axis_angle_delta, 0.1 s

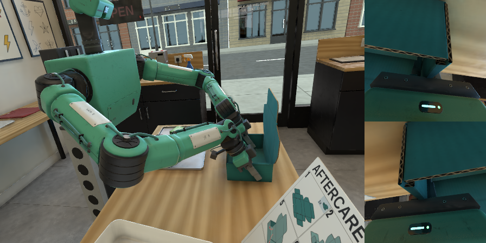R 698 -87 27, 55 7 -83, -11 99 0, 9. L 671 140 26, 54 6 -84, -12 99 -1, 18. Base. Camera 699 -760 525, -34 86 -38, 94 32 -11

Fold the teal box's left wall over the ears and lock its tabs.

right position: 0.2 -0.2 -0.6; rotation: -0.02 -1.00 -0.03 1.6; gripper: 0.6
left position: 0.2 0.2 -1.5; rotation: 0.32 -0.95 -0.03 2.0
base: 0.0 0.0 0.0
